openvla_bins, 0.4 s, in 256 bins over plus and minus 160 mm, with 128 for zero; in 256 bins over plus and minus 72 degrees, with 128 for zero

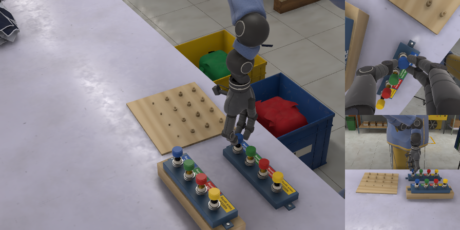R 197 62 1721, 5 79 62, 61 -51 60, 19, tips 0 -22 176, 15 21 178, -15 19 178. Base. Camera 2124, -4 -78 -62

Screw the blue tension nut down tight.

127 127 129 132 185 174 8 128 128 128 128 128 128 128 128 128 128 128 128
